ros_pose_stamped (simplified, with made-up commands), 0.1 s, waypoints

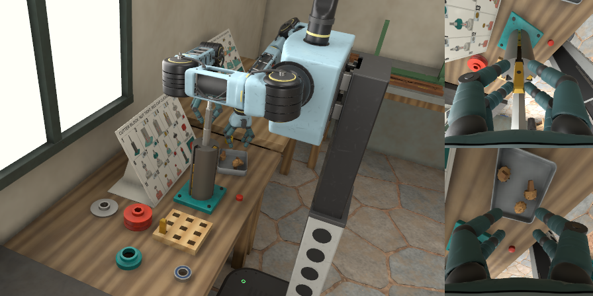R 295 -247 131, 0 0 -100, -81 -59 0, 44, tips 19 -30 131, 19 30 131, -19 30 131, -19 -30 131. L 365 -62 298, -10 18 -98, -87 -50 0, 23, tips 19 20 131, 19 -20 131, -19 -14 130, -19 15 130. Base. Camera -81 1073 954, 26 -80 -53, -92 -37 11
right_pose: {position: {x: 0.2953, y: -0.2469, z: 0.1306}, orientation: {x: 0.891, y: -0.455, z: -0.002, w: 0.001}}
right_gripper: {position: 0.0440}
right_thumb: {thumb_x: 0.0186, thumb_y: -0.0299, thumb_z: 0.1313}
right_index: {index_x: 0.0186, index_y: 0.0303, index_z: 0.1313}
right_middle: {middle_x: -0.0186, middle_y: 0.0298, middle_z: 0.1310}
right_ring: {ring_x: -0.0186, ring_y: -0.0298, ring_z: 0.1308}
left_pose: {position: {x: 0.3648, y: -0.0623, z: 0.2980}, orientation: {x: -0.861, y: 0.498, z: 0.090, w: 0.054}}
left_gripper: {position: 0.0230}
left_thumb: {thumb_x: 0.0186, thumb_y: 0.0196, thumb_z: 0.1309}
left_index: {index_x: 0.0186, index_y: -0.0196, index_z: 0.1312}
left_middle: {middle_x: -0.0186, middle_y: -0.0144, middle_z: 0.1297}
left_ring: {ring_x: -0.0186, ring_y: 0.0146, ring_z: 0.1297}
base: {forward: 0.0000, left: 0.0000, turn_left: 0.000}

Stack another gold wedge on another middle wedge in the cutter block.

right_pose: {position: {x: 0.2950, y: -0.2469, z: 0.1304}, orientation: {x: 0.891, y: -0.455, z: -0.001, w: 0.001}}
right_gripper: {position: 0.0449}
right_thumb: {thumb_x: 0.0186, thumb_y: -0.0297, thumb_z: 0.1313}
right_index: {index_x: 0.0186, index_y: 0.0301, index_z: 0.1313}
right_middle: {middle_x: -0.0186, middle_y: 0.0300, middle_z: 0.1314}
right_ring: {ring_x: -0.0186, ring_y: -0.0301, ring_z: 0.1308}
left_pose: {position: {x: 0.3648, y: -0.0623, z: 0.2730}, orientation: {x: -0.858, y: 0.502, z: 0.093, w: 0.054}}
left_gripper: {position: 0.0231}
left_index: {index_x: 0.0186, index_y: -0.0195, index_z: 0.1312}
left_middle: {middle_x: -0.0186, middle_y: 0.0012, middle_z: 0.1229}
left_ring: {ring_x: -0.0186, ring_y: -0.0002, ring_z: 0.1237}
base: {forward: 0.0000, left: 0.0001, turn_left: 0.000}
